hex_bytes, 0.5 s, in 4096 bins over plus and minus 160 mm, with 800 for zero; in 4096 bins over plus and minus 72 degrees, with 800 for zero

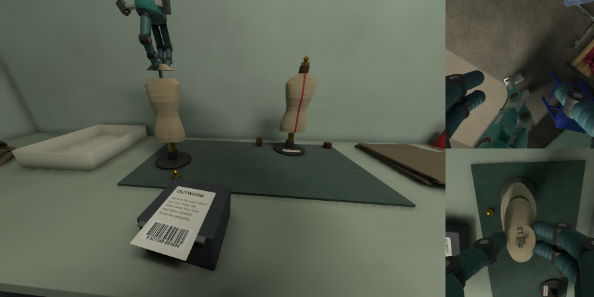R -170 -50 456, -1 100 2, 9 -2 100, 26, tips 0 -21 145, 12 22 146, -12 22 146. L -419 -5 -398, 1 100 0, -45 1 89, 73, tips 0 46 145, 12 -44 147, -12 -44 147. Base. Head -52 24. Camera 1055, 0 40 92, 100 0 0

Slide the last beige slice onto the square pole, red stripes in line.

7FE7F98F6800800800E988007A282780083D81480083B8138008008008008008006C5800800800800800800800800800800800800800800
